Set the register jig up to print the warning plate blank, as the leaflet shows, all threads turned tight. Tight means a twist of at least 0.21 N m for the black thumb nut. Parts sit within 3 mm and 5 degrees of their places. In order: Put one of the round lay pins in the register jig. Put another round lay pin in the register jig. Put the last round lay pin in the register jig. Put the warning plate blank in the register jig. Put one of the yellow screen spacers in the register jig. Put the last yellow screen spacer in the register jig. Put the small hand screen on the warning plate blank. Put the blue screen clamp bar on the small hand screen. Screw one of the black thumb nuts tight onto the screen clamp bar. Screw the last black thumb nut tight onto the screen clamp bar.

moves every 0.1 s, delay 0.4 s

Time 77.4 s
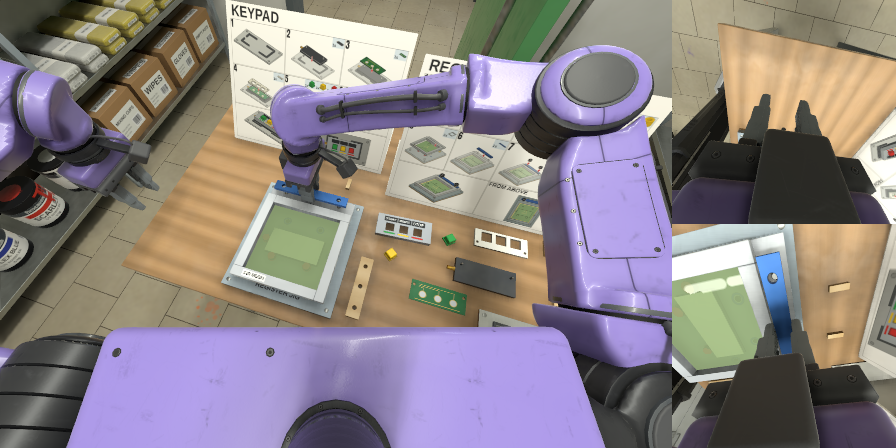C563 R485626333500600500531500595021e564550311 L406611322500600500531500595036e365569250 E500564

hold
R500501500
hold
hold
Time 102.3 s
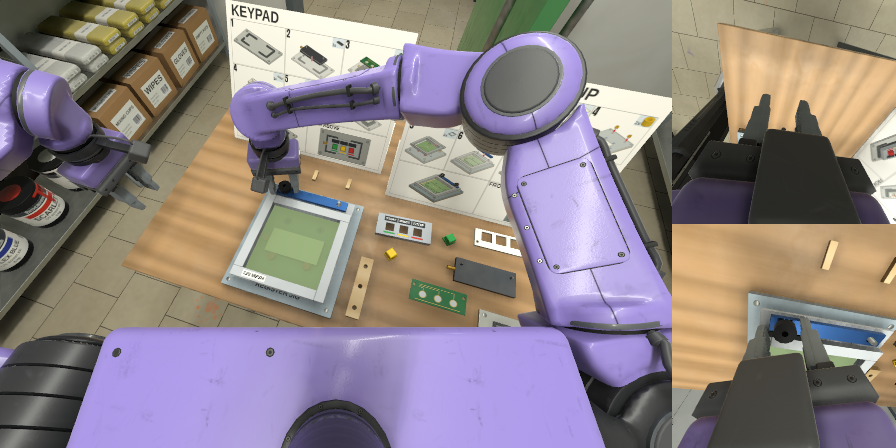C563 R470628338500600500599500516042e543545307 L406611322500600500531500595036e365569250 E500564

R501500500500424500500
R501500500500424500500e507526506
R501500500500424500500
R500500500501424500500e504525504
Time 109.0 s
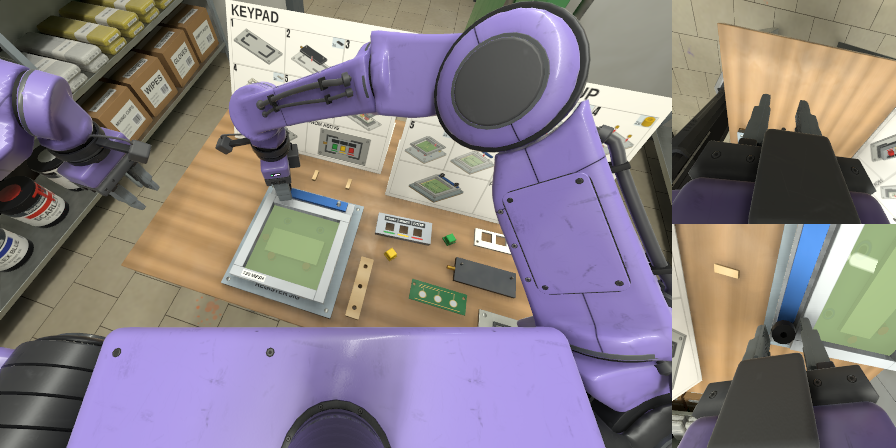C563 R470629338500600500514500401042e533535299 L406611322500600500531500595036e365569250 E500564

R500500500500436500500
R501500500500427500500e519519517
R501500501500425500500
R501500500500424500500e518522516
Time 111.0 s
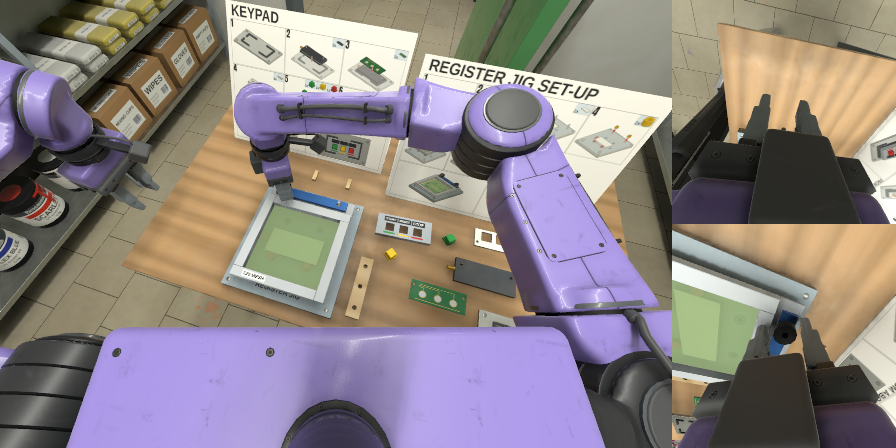C563 R470629338500600500467500594042e550562313 L406611322500600500531500595036e365569250 E500564

R501501500501424500500e500522500
R501501500501424500500
R500500500500423500500e499521498
R500500500500424500500e499522497
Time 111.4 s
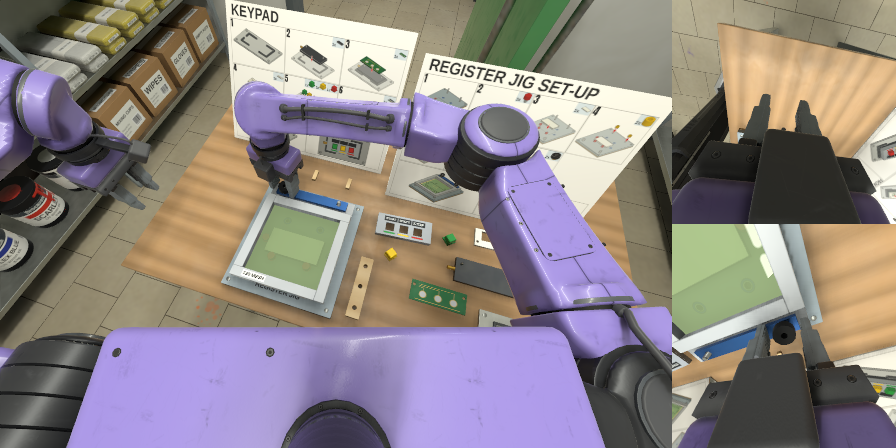C563 R470628338500600499408500540042e550569313 L406611322500600500531500595036e365569250 E500564

R500500500500424500500
R500501500500428500500e496520497
R500500500500446500500
hold
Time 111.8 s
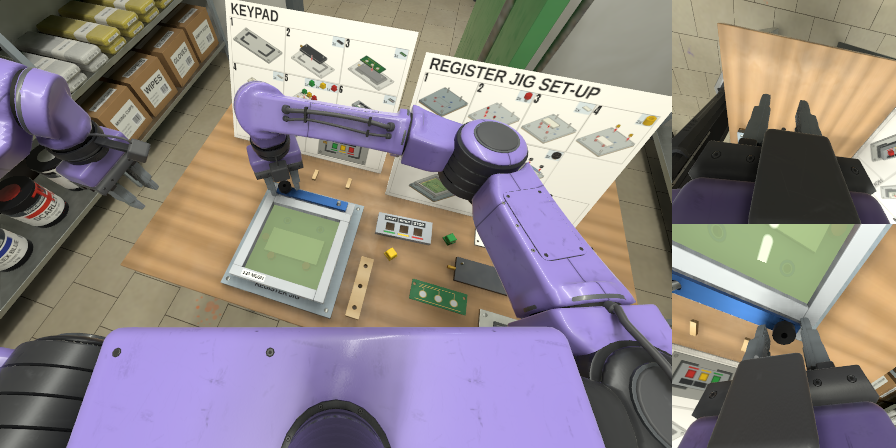C563 R470628338500600500408500460042e551575313 L406611322500600500531500595036e365569250 E500564

hold
hold
R500500500500499500500
hold
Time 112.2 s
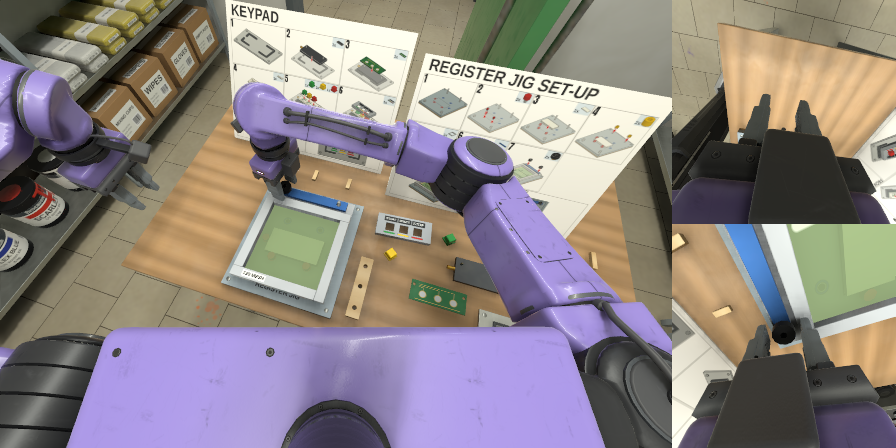C563 R470629338500600499457500410042e550581312 L406611322500600500531500595036e365569250 E500564

hold
R500500500500500500460
R501500500500500500460
R501500500500500500466
hold
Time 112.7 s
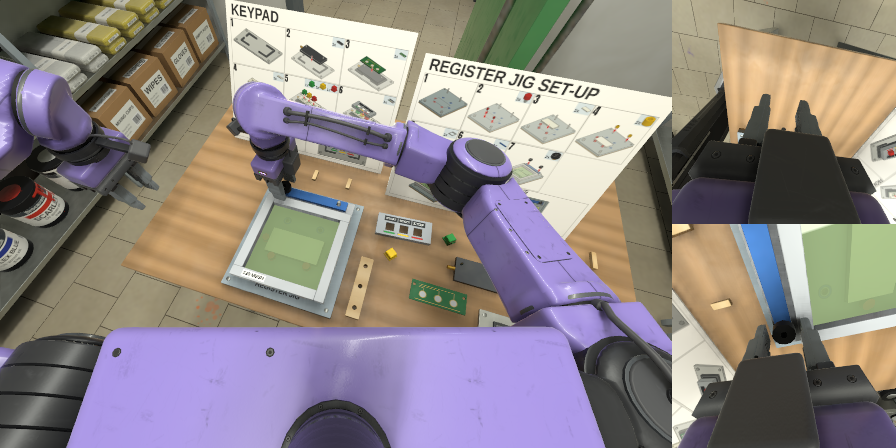C563 R470629338500600499463500407042e550582312 L406611322500600500531500595036e365569250 E500564

R500500499500504500500
R500500499500523500500e501494501
R500500499500545500500e501489502
R500500499500564500500
R500500499500572500500e502481503
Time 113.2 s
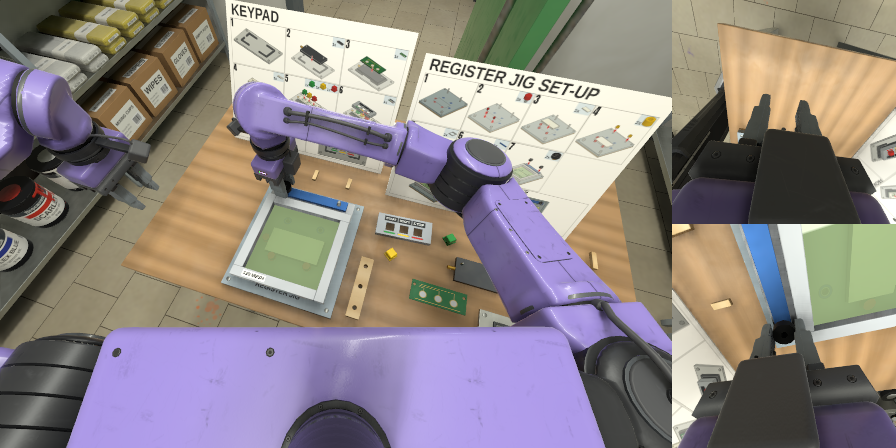C563 R470629338500600500463500407029e550582312 L406611322500600500531500595036e365569250 E500564

R500500499500575500500e504481502
R500500499500576500500
R500500499500576500500e502481501
R500500499500577500500
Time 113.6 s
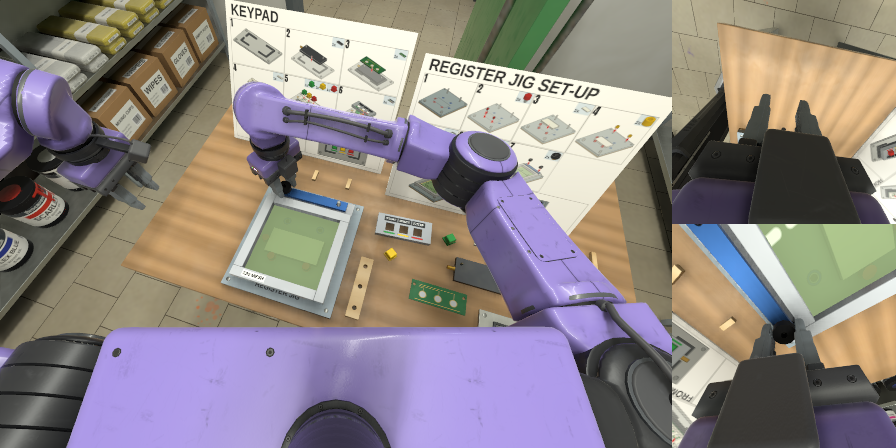C563 R470629338500600499426500433029e550579312 L406611322500600500531500595036e365569250 E500564

R500500499500577500500e501481500
R499500499500576500500
R499500499500576500500e498480499
R499500499500576500500
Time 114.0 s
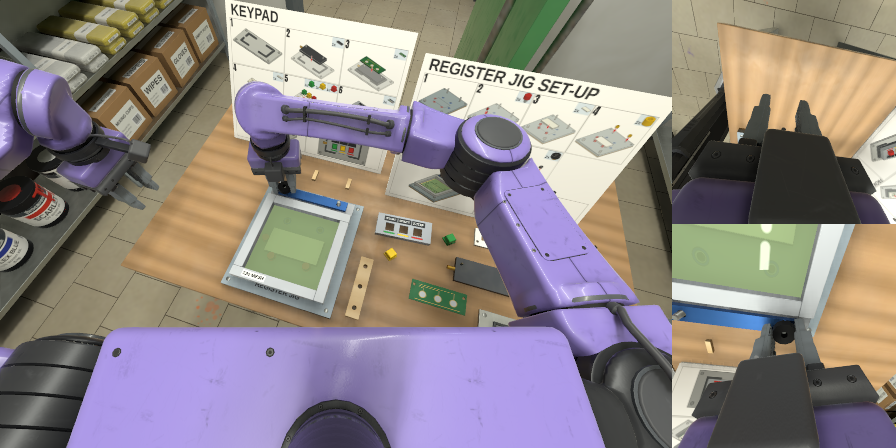C563 R470629338500600499400500508029e550573313 L406611322500600500531500595036e365569250 E500564

R499500499500577500500e497476497
R499500499500577500500e494477497
R499500499500576500500
R499500499500576500500e493476495
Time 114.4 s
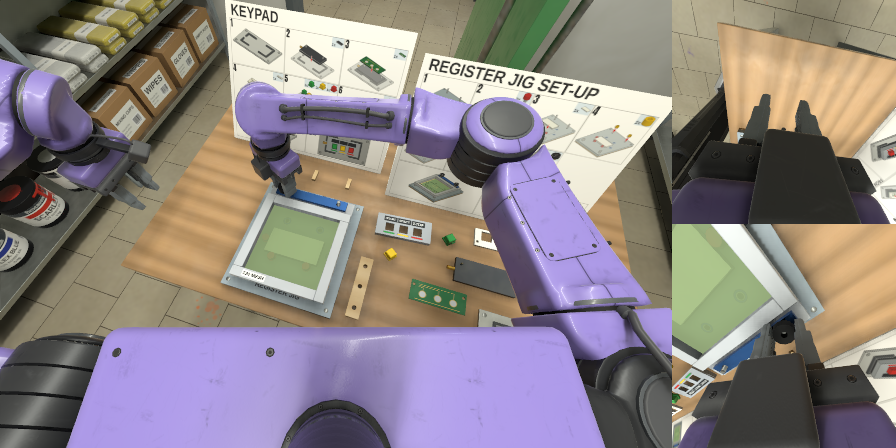C563 R470629338500600500438500578029e550566313 L406611322500600500531500595036e365569250 E500564

R499500499500576500500e492476494
R499500499500577500500
R499500499500577500500e489476492
R499500499500576500500
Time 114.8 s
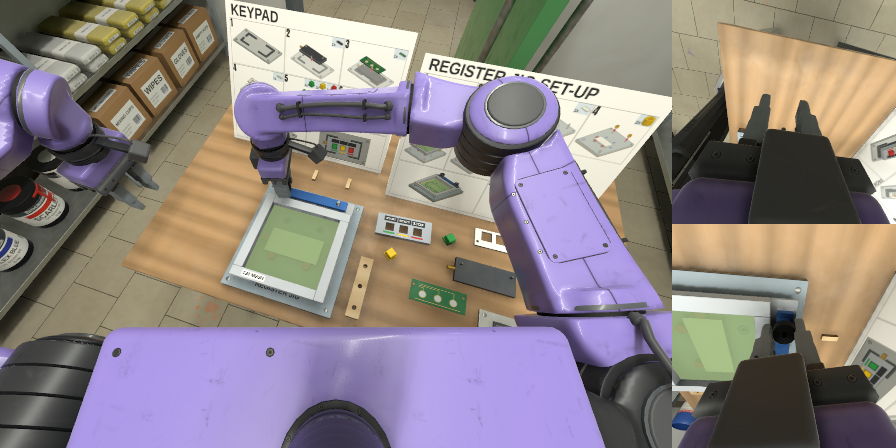C563 R470629338500600500515500599029e549559312 L406611322500600500531500595036e365569250 E500564

R499500499500576500500e488479491
R499500499500576500500
R499500499500576500500e486480489
R499500499500576500500
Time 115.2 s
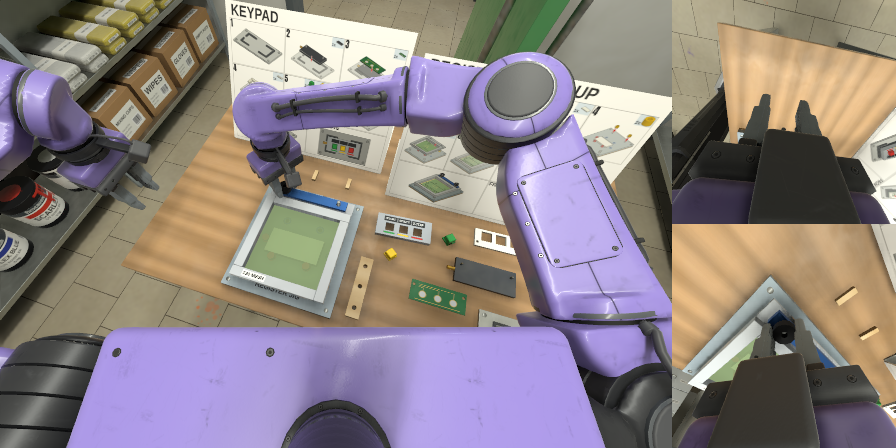C563 R470629338500600500583500556029e546551310 L406611322500600500531500595036e365569250 E500564

R499500499500576500500e484480486
R500500499500577500500
R500500499500577500500e482482485
R500500499500573500500
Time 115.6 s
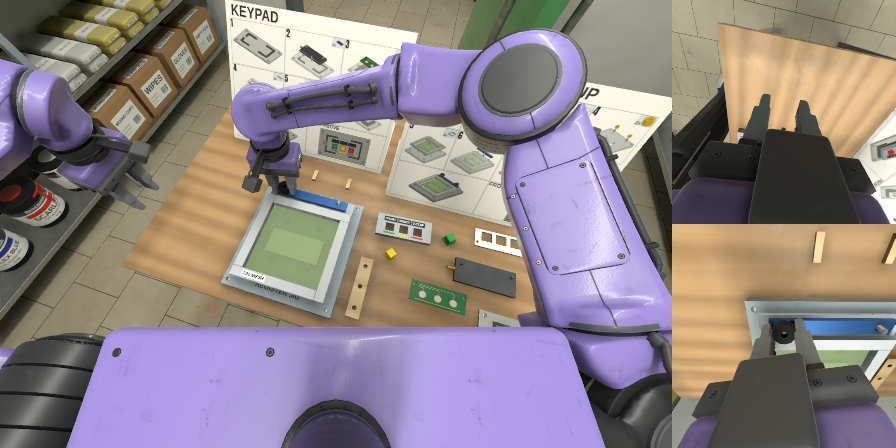C563 R470629338500600500597500478029e542544307 L406611322500600500531500595036e365569250 E500564

R500500499500553500500
R500500499500531500500
hold
hold
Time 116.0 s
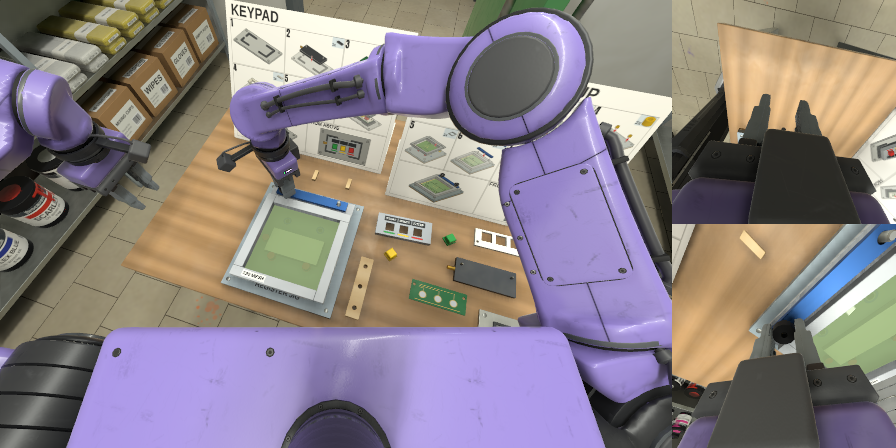C563 R470629338500600500550500413029e537538302 L406611322500600500531500595036e365569250 E500564

hold
hold
R500500499500500499513
hold
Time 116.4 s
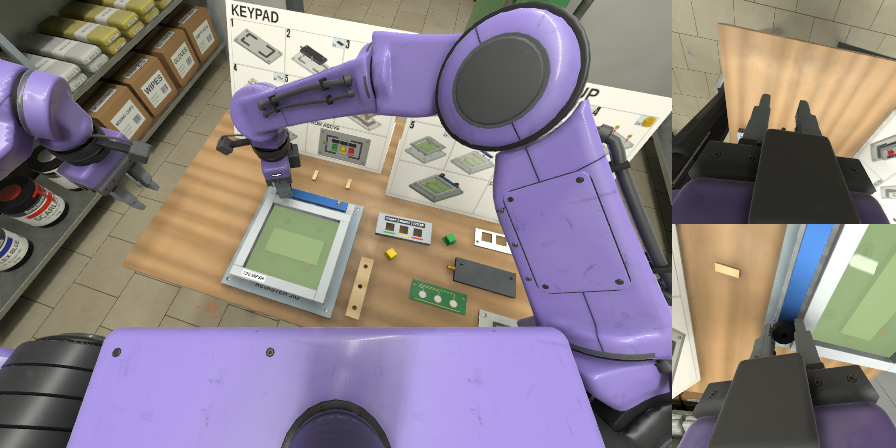C563 R470629338500600500515500401029e534535299 L406611322500600500531500595036e365569250 E500564

hold
hold
R500500500500496500500
R500500500500477501500e508506507
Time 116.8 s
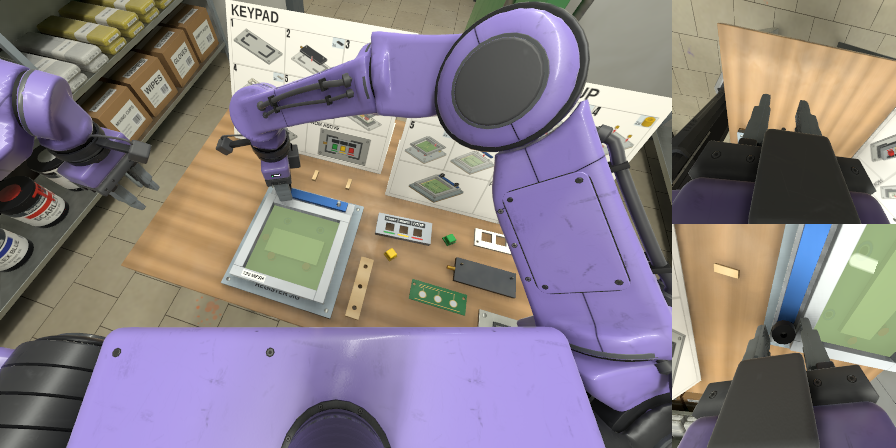C563 R470629338500600500515500401042e534535299 L406611322500600500531500595036e365569250 E500564

R500500500500455501500
R500500500500438500500e518516516
R501500501500429500500
R501500500500427500500
